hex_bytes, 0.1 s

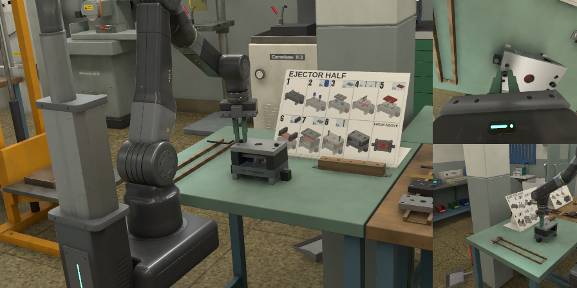R 32 532 1645, 0 100 0, 98 0 -21, 12. Base. Camera 652, -3 31 95, 100 8 0

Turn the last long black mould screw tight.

8018008007F97F3804C5D800800800
